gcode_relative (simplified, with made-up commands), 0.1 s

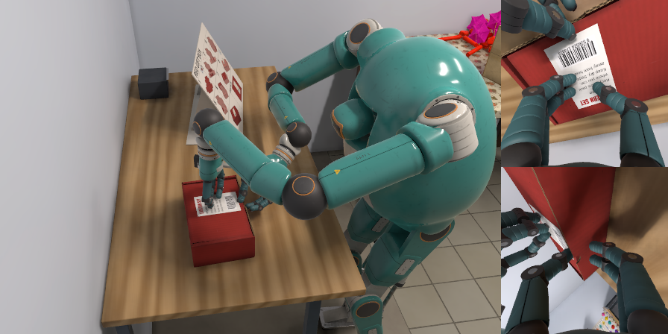R 429 53 64, 68 51 -52, -63 3 -78, 22, tips 0 -24 147, 12 15 147, -12 15 146. L 523 53 93, 2 -1 -100, 36 93 0, 24, tips 0 21 145, 12 -20 147, -12 -21 147. Base. Camera 551 963 915, -11 -78 -62, -99 14 0

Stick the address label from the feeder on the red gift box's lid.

T1 G91 G1 X0.0 Y0.0 Z0.0 A0.0 B0.0 C0.0 S6.5
T1 M100 (thumb) 0.0 1.6 -0.9
T2 G91 G1 X-9.0 Y0.4 Z-0.3 A-0.1 B-0.1 C0.9 S25.3
